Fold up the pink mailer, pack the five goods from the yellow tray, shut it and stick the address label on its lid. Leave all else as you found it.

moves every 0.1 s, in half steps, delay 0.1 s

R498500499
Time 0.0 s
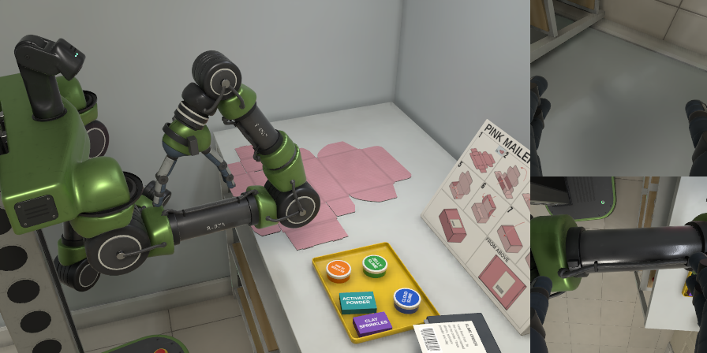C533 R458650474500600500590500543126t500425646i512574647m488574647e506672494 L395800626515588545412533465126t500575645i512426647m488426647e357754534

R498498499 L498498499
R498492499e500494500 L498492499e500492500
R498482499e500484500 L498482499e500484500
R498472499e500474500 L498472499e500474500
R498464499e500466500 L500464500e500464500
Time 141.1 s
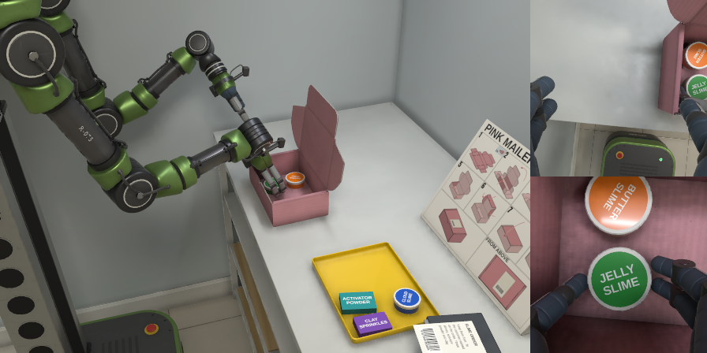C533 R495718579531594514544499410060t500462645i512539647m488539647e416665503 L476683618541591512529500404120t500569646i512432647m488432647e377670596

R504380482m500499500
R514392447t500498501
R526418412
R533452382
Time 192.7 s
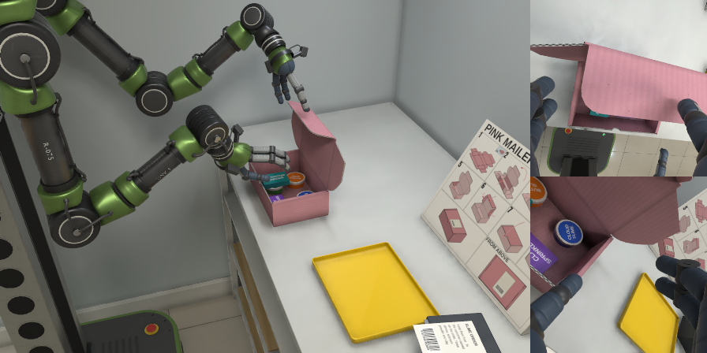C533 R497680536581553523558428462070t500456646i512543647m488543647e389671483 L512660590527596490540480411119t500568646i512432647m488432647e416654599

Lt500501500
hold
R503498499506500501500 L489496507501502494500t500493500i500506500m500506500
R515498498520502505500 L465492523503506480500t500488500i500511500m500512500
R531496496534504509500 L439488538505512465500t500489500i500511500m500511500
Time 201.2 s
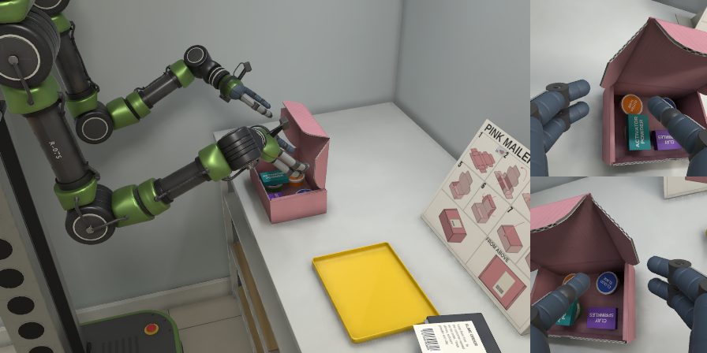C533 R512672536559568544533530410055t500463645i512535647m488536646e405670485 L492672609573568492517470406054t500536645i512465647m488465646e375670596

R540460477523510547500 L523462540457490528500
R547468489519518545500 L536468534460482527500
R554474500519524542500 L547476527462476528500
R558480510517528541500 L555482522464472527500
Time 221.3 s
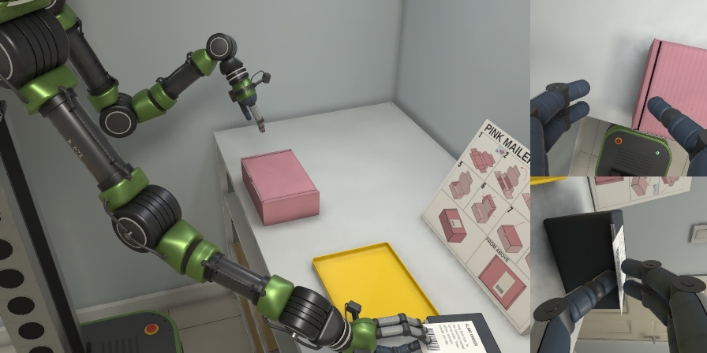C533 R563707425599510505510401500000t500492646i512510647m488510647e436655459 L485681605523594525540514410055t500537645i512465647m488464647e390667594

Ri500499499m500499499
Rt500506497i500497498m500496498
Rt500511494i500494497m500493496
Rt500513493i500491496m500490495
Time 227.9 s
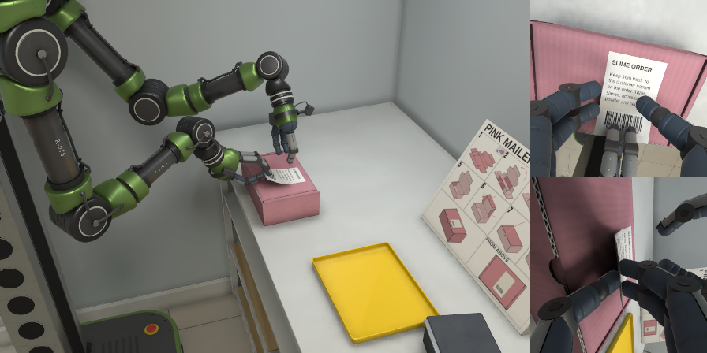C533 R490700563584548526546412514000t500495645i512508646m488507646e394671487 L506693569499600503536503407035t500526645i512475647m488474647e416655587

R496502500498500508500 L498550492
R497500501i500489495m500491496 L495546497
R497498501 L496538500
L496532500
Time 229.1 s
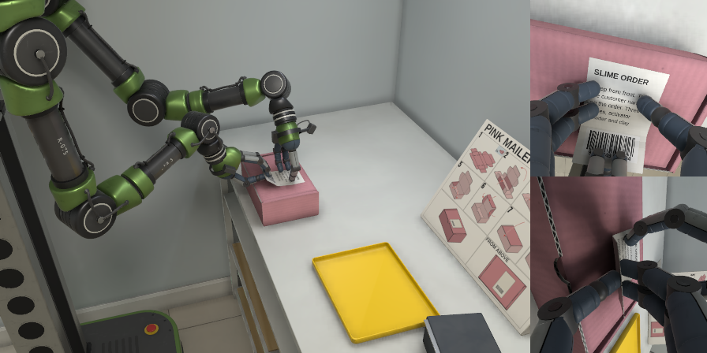C533 R490700563582551525549414515000t500495645i512508646m488507646e395671489 L506702568499600501536502407035t500526645i512474647m488474646e415655587

Rt500506497i500494497m500495498
R497494501t500501500i500499500m500499500
R497492501t500499500i500501500m500501500 Lm500500501
R497490501t500498500i500503500m500503500
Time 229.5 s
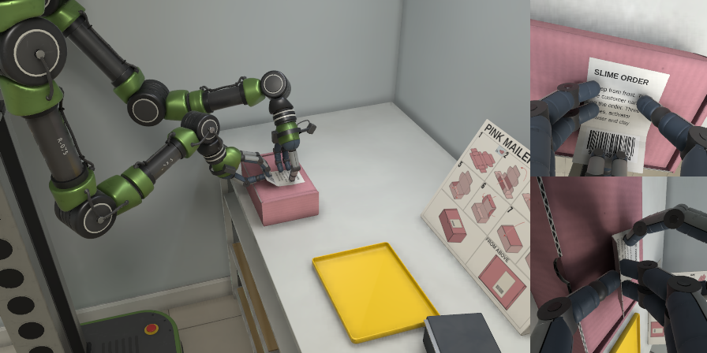C533 R490700563582551525549414515000t500492646i512508646m488508646e395671489 L506702568500600501536501407035t500526646i512474647m488474646e414655587

R497490501t500497499i500504500m500504500 Lt500503500m500500501
R496492500t500494499i500507500m500507500
R492494498t500493499i500505500m500505500
R483496494t500495498
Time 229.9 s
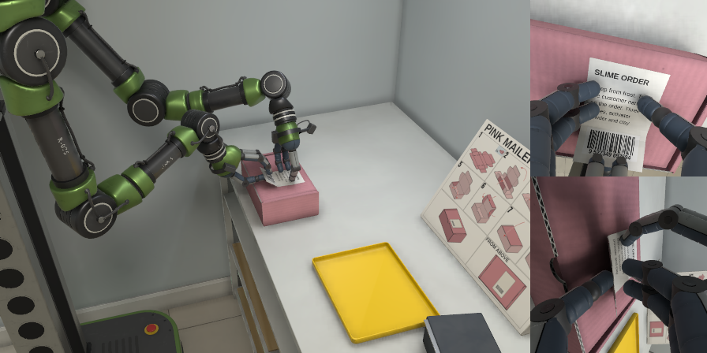C533 R490699563582551525549414515013t500484646i512514646m488513646e395671489 L506702568499600501536502407035t500527645i512474647m488474646e414655587

R472498492t500498498
R464498490 Lt500502501
R456496487 Lm500499501
R445490483t500502499
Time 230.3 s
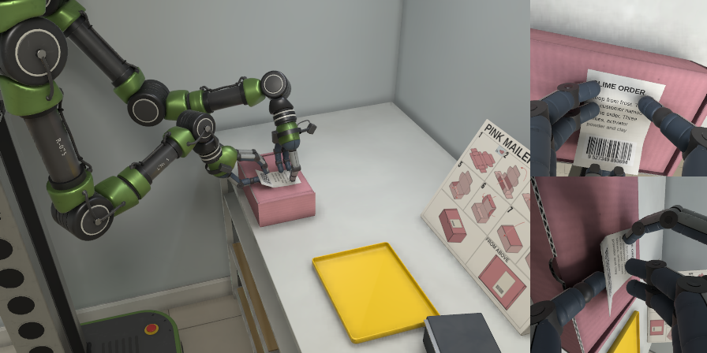C533 R485699561582551525549414515017t500480645i512515646m488514646e393671486 L507702568500600501536501407036t500527645i512474646m488474647e414655587

R433480471t500503499
R425464447t500504499
R428450418t500505499 Lt500502501m500499500
R446444389500502500500t500506499 Lt500501501
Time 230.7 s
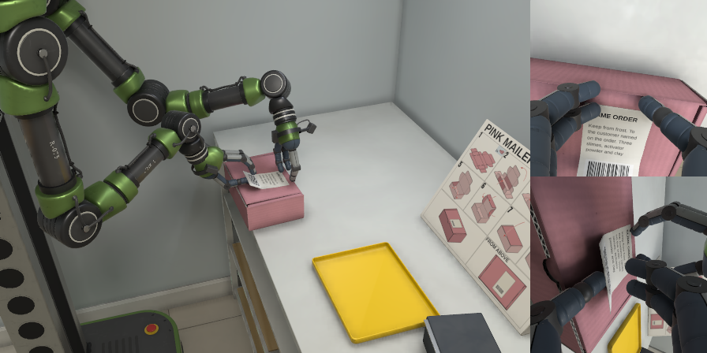C533 R476695556582551526549414515016t500482645i512515646m488514646e386671478 L506702568499600501536501407036t500529646i512474646m488476646e414655587

R467446367t500505499 Lt500499500
R484450358500504500500t500503500 Lm500496501
R493458371 L496502500t500498499
R494470411 L489488498m500496502
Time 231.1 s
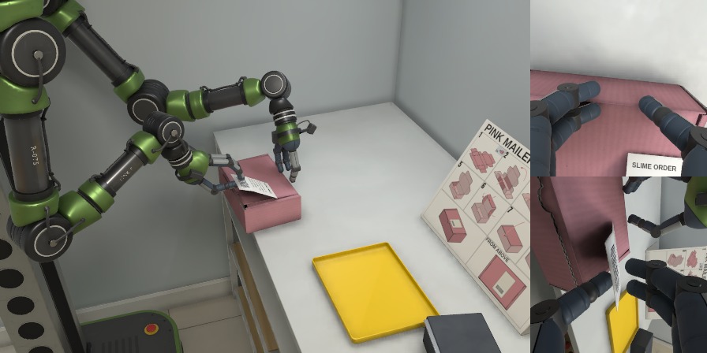C533 R472686533582551525550414514011t500487645i512515646m488514646e374669468 L506702568499600502536502407036t500528646i512474646m488475646e415655587

Rt500499500 L479480492m500496502
Rt500498500 L463482484m500496502
Rt500498501 L457496478m500500499
Rt500498501 L464512482m500502499
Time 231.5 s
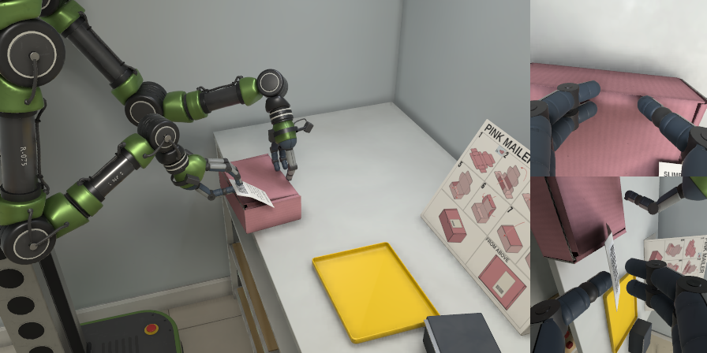C533 R472685529582551524549414514013t500485645i512515646m488514646e370668467 L502700565500600502536502407036t500527645i512474646m488472647e411657587

L477520488
L489516495
L490508496
L483494494
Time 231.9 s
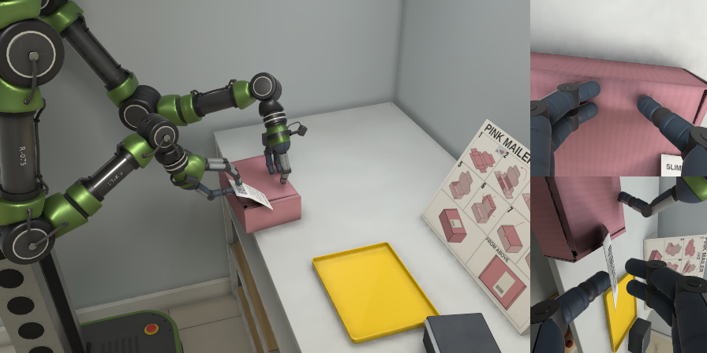C533 R471685529582551524549414514014t500484646i512515646m488514646e370667467 L500702564500600502536502407035t500526645i512474646m488473646e409659586

L468484492t500501501
L450486486m500501500
L444494484
Rt500499500 L452512487
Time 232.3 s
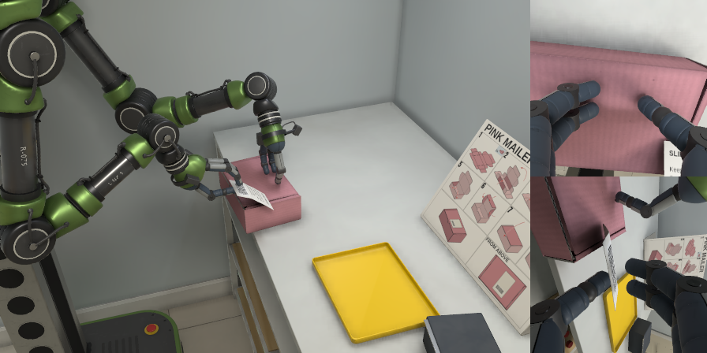C533 R472685529582551524549414514014t500484646i512515646m488514646e370668467 L494700563500600502536502407036t500527646i512474646m488474647e404661586

L469520493
hold
L491512499
hold
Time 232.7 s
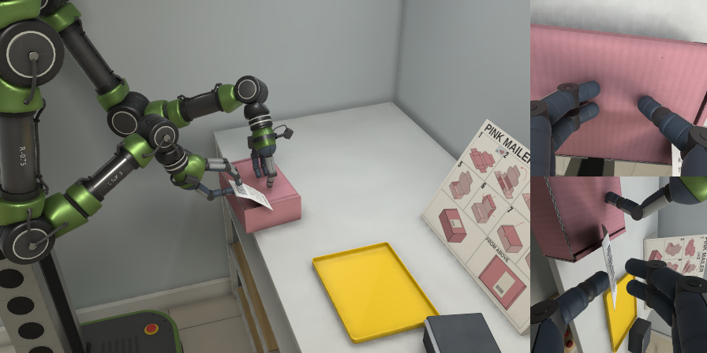C533 R472685529582551524549414514015t500483646i512515646m488514646e370668467 L491702562500600501536501407035t500527646i512474646m488474647e400663586

hold
Rt500501500
hold
hold
Rt500496499i500504500m500505500 L493466507503502499500t500505500i500496500m500496500
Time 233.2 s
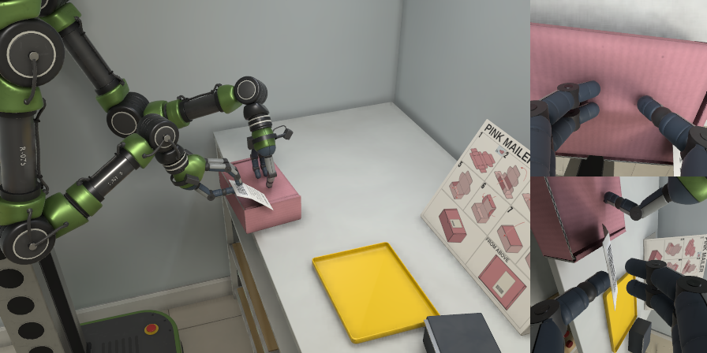C533 R471685529582551524549414514014t500484646i512515646m488515646e370668467 L491702562500600501536501407036t500527646i512474646m488474647e400663586

Rt500485499i500513500m500513500 L485430521503502495500t500515499i500487500m500487500
Rt500474499i500521500m500521500 L473412551506504483500t500522499i500480500m500480500
Rt500473498i500519500m500519500 L456422583510504473500t500522500i500477500m500477500
Rt500479498 L442440605512506465500
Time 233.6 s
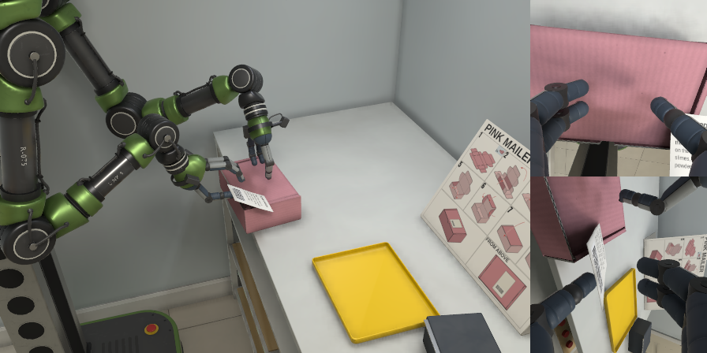C533 R472685529582551524549414514054t500461645i512532647m488532646e370668467 L488692568507600504535501406074t500547645i512456647m488456647e396665587

Rt500487498m500506500 L435448617511508462500
Rt500494500 L434452622512508461500
Rt500500501 L434454622512508461500
Rt500503501 L434456622515508460500
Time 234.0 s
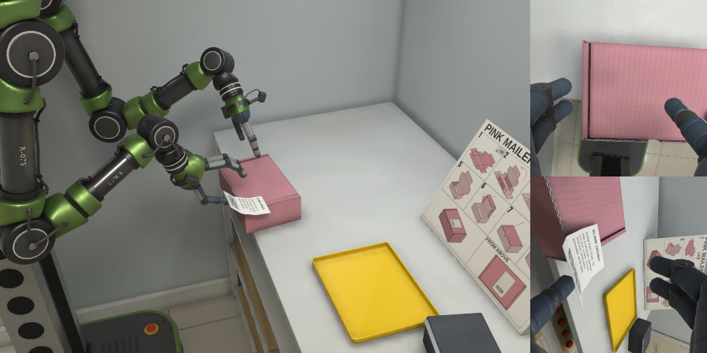C533 R471685529582551524549414514072t500449644i512537646m488538646e370668467 L479684586528596508531499405089t500554646i512448647m488448647e381669591

Rt500506501 L439458615514506462500
Rt500507501 L453468584511504471500
Rt500507501 L472480549
Rt500506501
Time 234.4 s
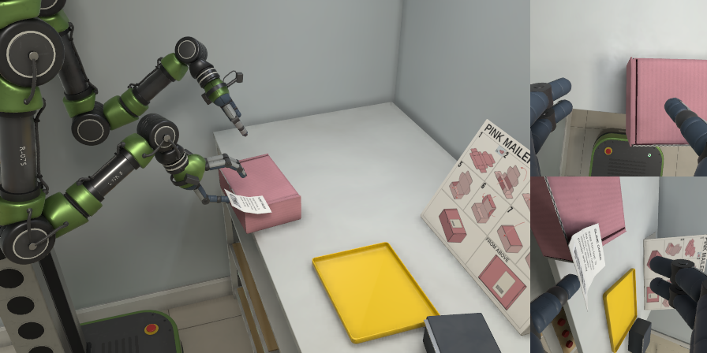C533 R471685529582551524549414514064t500456645i512538646m488538646e370668467 L472679601544589512528499404089t500554646i512448647m488447647e369671591

Rt500505501
Rt500504501
hold
Rt500502500
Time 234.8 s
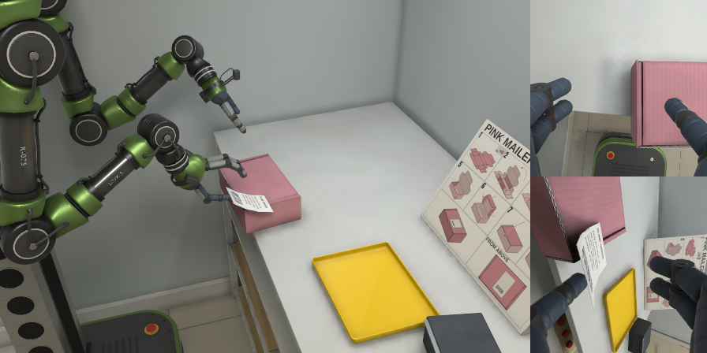C533 R472685529582551524549414514059t500462646i512538646m488538646e370668467 L472679602545588513528500404089t500554646i512448647m488447647e369671591

hold
hold
hold
R498502499i500495500m500495500 L489502491
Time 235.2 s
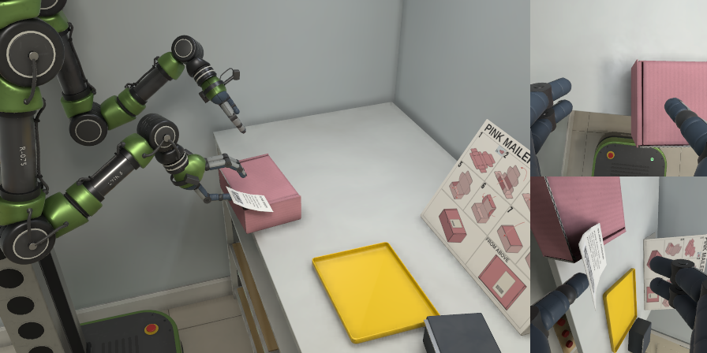C533 R471685529582551524549414514058t500463646i512538646m488538646e370668467 L471679602545588513528500404089t500554646i512448647m488447647e369671591

R497504498 L482504484
R494506499i500495500m500495500 L473506479499498502500
R492506498i500495500m500495500 L471506475
R492506498i500495500m500495500 L471508475499496502500
